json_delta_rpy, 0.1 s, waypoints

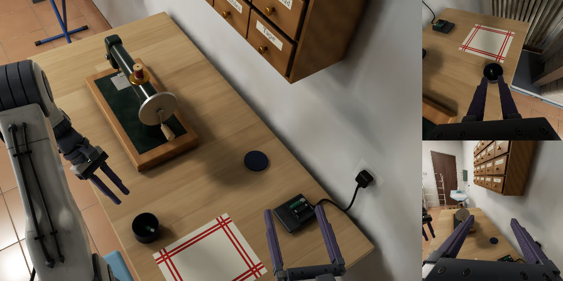R 647 111 418, 44 90 -7, 90 -44 1, 80. L 429 458 146, 29 -60 -74, -90 -43 0, 22. Camera 355 -49 1031, 33 49 -81, 85 -53 3

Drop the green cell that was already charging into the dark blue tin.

{"right": {"position": {"x": 0.0, "y": -0.1, "z": 0.1}}, "left": {"position": {"x": -3.1, "y": 5.9, "z": 5.8}, "rotation": {"roll": -0.1, "pitch": 0.0, "yaw": 0.5}}}
